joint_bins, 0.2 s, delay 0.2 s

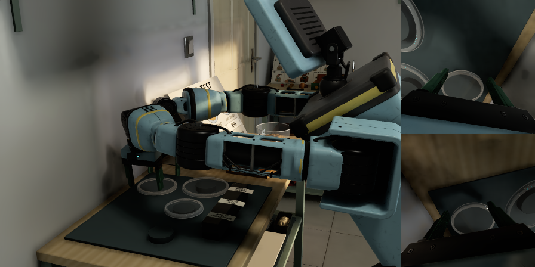R joints 125 6 -92 45 99 -85 -52, 671 -60 841, -1 14 -99, -100 0 1, 88. L joints 127 8 -95 47 -79 84 129, 671 67 848, 0 -14 -99, 100 0 0, 88. Torso joints 303. Base. Camera 49 1158 1370, 36 -89 -28, -93 -36 -3

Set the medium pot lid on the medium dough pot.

128 129 128 129 128 128 128 203 127 128 128 128 128 127 128 203 128 128 128 128
